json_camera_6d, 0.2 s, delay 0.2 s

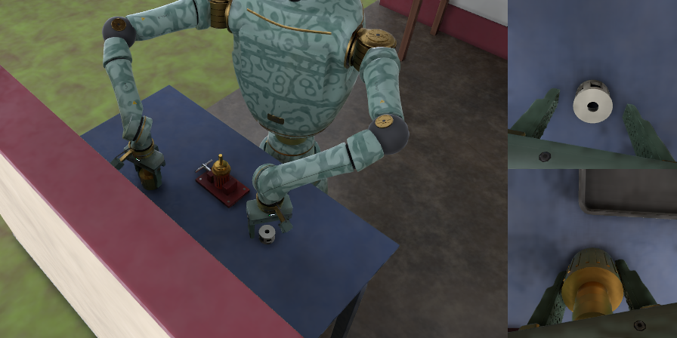R -313 28 1405, -1 66 76, -85 -41 34, 55. L 37 167 1269, -2 66 75, -97 15 -16, 77. Base. Camera 1099, 1 -66 -75
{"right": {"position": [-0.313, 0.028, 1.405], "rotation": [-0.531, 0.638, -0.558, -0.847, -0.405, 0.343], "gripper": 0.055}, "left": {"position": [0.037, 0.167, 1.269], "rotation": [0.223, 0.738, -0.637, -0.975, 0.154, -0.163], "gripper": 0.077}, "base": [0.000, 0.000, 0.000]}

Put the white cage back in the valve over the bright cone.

{"right": {"position": [-0.313, 0.029, 1.405], "rotation": [-0.531, 0.636, -0.560, -0.847, -0.406, 0.343], "gripper": 0.049}, "left": {"position": [0.037, 0.181, 1.285], "rotation": [0.223, 0.738, -0.637, -0.975, 0.153, -0.163], "gripper": 0.077}, "base": [0.000, 0.000, 0.000]}
